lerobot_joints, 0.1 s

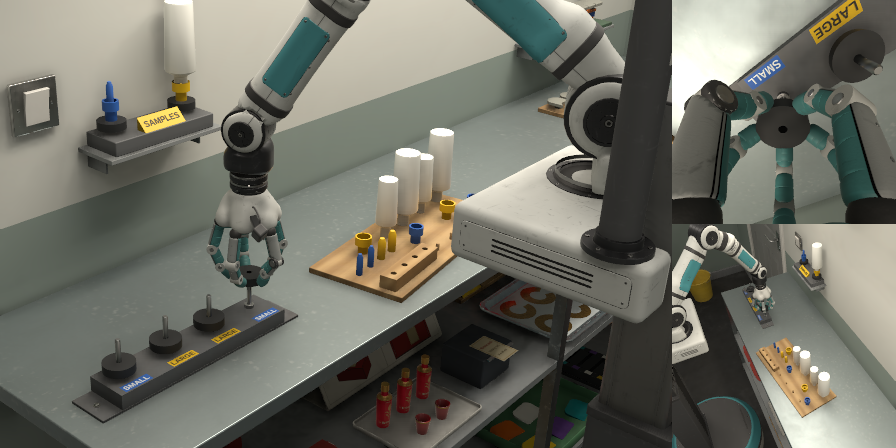R joints -26 43 104 0 33 26, 531 232 95, 0 0 -100, 100 1 0, 42, tips 0 -29 146, 25 -8 145, 16 23 146, -17 24 146, -28 -9 146. Torso joints 820. Base. Camera -490 1265 865, 57 -70 -42, -76 -64 4
{"j1.pos": -26.1, "j2.pos": 43.3, "j3.pos": 103.8, "j4.pos": -0.1, "j5.pos": 32.6, "j6.pos": 25.8, "grip.pos": 27, "thumb_x.pos": 0.0, "thumb_y.pos": -29.2, "thumb_z.pos": 145.9, "index_x.pos": 25.2, "index_y.pos": -8.2, "index_z.pos": 145.5, "middle_x.pos": 16.4, "middle_y.pos": 23.5, "middle_z.pos": 145.5, "ring_x.pos": -17.0, "ring_y.pos": 24.2, "ring_z.pos": 145.6, "little_x.pos": -27.9, "little_y.pos": -8.9, "little_z.pos": 145.7, "t1.pos": 819.6, "forward.pos": 0.0, "left.pos": 0.0, "turn_left.pos": 0.0}

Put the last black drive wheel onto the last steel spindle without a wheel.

{"j1.pos": -26.1, "j2.pos": 44.0, "j3.pos": 103.5, "j4.pos": -0.1, "j5.pos": 32.2, "j6.pos": 25.8, "grip.pos": 17, "thumb_x.pos": 0.0, "thumb_y.pos": -8.2, "thumb_z.pos": 135.0, "index_x.pos": 1.2, "index_y.pos": 1.9, "index_z.pos": 130.5, "middle_x.pos": 1.3, "middle_y.pos": -1.4, "middle_z.pos": 129.5, "ring_x.pos": -2.6, "ring_y.pos": -0.7, "ring_z.pos": 130.6, "little_x.pos": 0.1, "little_y.pos": -0.2, "little_z.pos": 130.1, "t1.pos": 819.6, "forward.pos": 0.0, "left.pos": 0.0, "turn_left.pos": 0.0}
